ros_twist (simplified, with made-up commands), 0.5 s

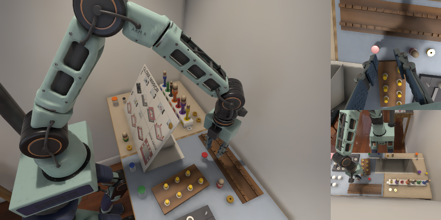R 536 -120 139, 7 4 -100, 37 -93 -1, 39. Base. Camera 226 -401 714, 26 67 -70, 93 -37 0

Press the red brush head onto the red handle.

twist: {linear: {x: -0.008, y: -0.161, z: -0.075}, angular: {x: -0.04, y: 0.11, z: -0.40}}
gripper: {position: 0.039}
cmd_vel: {linear: {x: 0.000, y: 0.000}, angular: {z: 0.000}}
